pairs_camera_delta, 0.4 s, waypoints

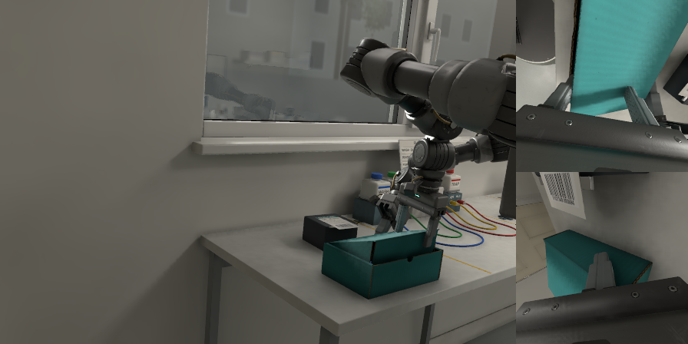R 324 185 1258, -56 74 -38, 44 65 62, 0. L 388 156 1150, -14 95 28, -54 -31 78, 76. Base. Camera 1248, 7 -98 -18

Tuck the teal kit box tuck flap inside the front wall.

R: position x=+0 y=+0 z=+0 rotation rx=+0.0 ry=+0.0 rz=+0.0 grip=+1 | L: position x=+9 y=+12 z=-14 rotation rx=-0.4 ry=+0.1 rz=-0.6 grip=+34 | base forward=+0 left=+0 turn_left=+0.0
